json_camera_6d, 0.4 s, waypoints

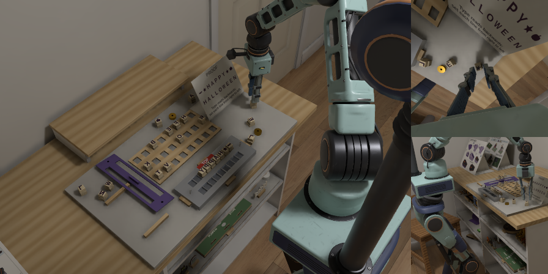R 163 -145 1472, 2 65 76, -23 -74 64, 24. Base. Camera 1095, -2 -66 -76
{"arm": {"position": [0.163, -0.145, 1.472], "rotation": [-0.974, 0.183, -0.135, -0.227, -0.738, 0.636], "gripper": 0.024}, "base": [0.000, 0.000, 0.000]}

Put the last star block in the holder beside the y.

{"arm": {"position": [0.162, -0.131, 1.485], "rotation": [-0.974, 0.183, -0.135, -0.227, -0.738, 0.636], "gripper": 0.024}, "base": [0.000, 0.000, 0.000]}
